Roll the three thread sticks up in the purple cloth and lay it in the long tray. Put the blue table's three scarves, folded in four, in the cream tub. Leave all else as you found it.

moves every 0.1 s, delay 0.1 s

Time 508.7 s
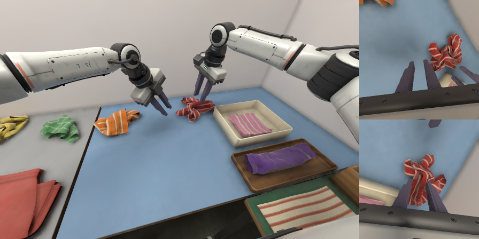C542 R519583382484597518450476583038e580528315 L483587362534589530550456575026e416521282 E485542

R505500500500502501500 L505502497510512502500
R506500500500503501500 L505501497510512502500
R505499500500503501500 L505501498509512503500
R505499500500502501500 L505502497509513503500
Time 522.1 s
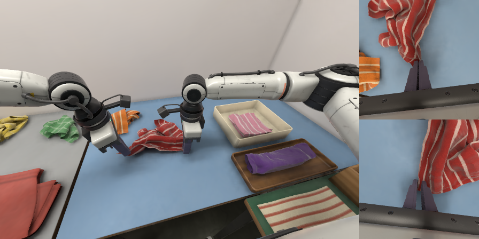C542 R502608327495600499490501599008e580535316 L450598317511598513553505415002e392504260 E485542

hold
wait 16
R501498500501499500500 L500497499500502501500
R501493501502498501500 L501494499500505502500
R501485501503497502495 L501489498501508503500
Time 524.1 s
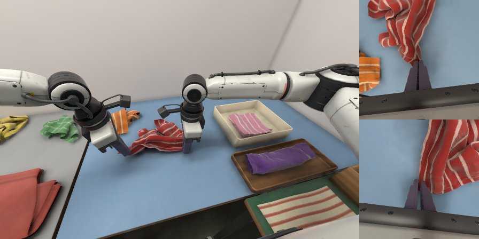C542 R503608327495600499489500599007e580534316 L450598317511599513552506414002e392503260 E485542

R502479501504496503493 L501486498502509504500
R502475501504495503500 L502483497502511505500
R502483502503497502500 L501489498
L500496500500502501500
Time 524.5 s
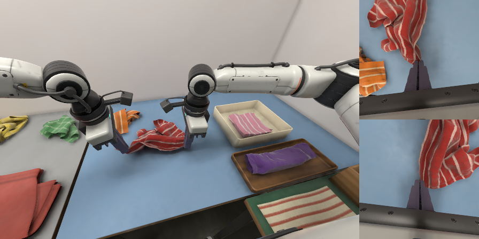C542 R503598327490599505483493598002e584531314 L450591316506599514537511408002e393500259 E485542

hold
R499500500
hold
R501498500 L500498500
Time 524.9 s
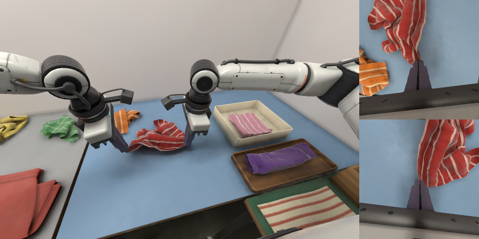C542 R503598327490599506483493598002e584531314 L450591316506599514537511408002e393500259 E485542

R501492500501500500500 L500493499501501501500
R501485499503499501500 L501487498502502502500
R502477498504499501500 L501480497502502503500
R503470498504499501500 L502473496503503504500
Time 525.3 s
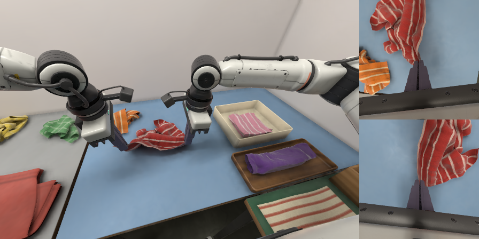C542 R504594327489599508482490598002e585529313 L451588316505599516535513407002e393498258 E485542

R503463497505498502500 L503468495504504504500
R504459496506498502500 L502465494504504505500
R504457497506498501500e507479492 L502463495504504505500e508480487
R504458497506498501500 L503463495504504505500
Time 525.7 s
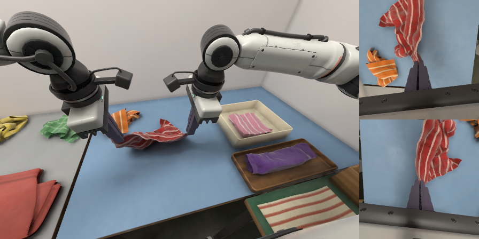C542 R505576326486598517480481596002e589520310 L451572313499598522529521407002e396489251 E485542

R504459495506499502500 L503463493504503505500
R505459492506499502500 L503463491504502504500
R506460489505499501500 L504462488504501503500
R506461486504500501500 L505461486503501502500
